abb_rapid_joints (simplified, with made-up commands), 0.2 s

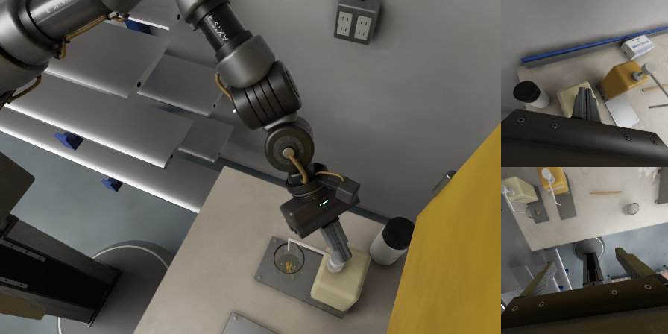R joints 148 -1 -114 80 -80 61 164, 458 -34 542, 0 0 -100, 0 -100 0, 110. L joints -61 144 31 93 -4 2 117, 708 267 265, 60 -41 -69, -57 -82 -1, 0. Torso joints 826. Camera 684 80 868, -27 40 -88, 91 40 -9
T_ROB_R: MoveAbsJ [148.1,-1.4,-113.6,80.3,-80.1,61.1,164.2], v10, fine, tool0;
T_ROB_R: g_MoveTo 110.0;
T_ROB_L: MoveAbsJ [-61.4,144.4,30.8,92.6,-4.1,1.6,117.1], v10, fine, tool0;
T_ROB_L: g_MoveTo 0.0;
Set_torso [825.8];

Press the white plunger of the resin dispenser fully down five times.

T_ROB_R: MoveAbsJ [148.0,-1.4,-113.7,80.2,-80.0,61.0,164.2], v20, fine, tool0;
T_ROB_L: MoveAbsJ [-61.4,144.4,30.8,92.5,-4.1,1.7,117.1], v20, fine, tool0;
T_ROB_L: g_MoveTo 5.0;
